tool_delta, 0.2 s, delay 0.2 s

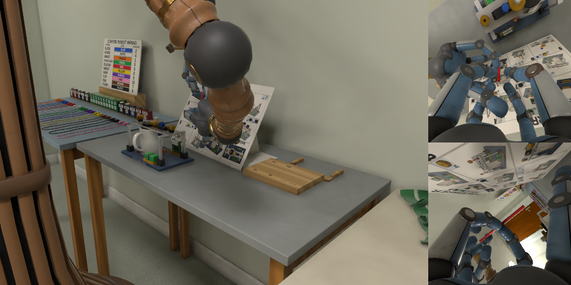R -42 271 1201, -29 0 96, -96 0 -29, 0, tips 0 -9 162, 131 0 169, 0 10 162, -126 0 173. L -40 206 1200, -1 100 0, -88 -1 47, 32, tips 0 26 179, 25 0 179, 0 -26 179, -25 0 178. Base. Camera 452, 0 31 95, 100 -1 0

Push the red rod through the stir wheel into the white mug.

R500500500500500500501t500502499i501500500m500497498r494500496 L501500501500500500489t500495500i495500500m500505500r504500500 B500500500
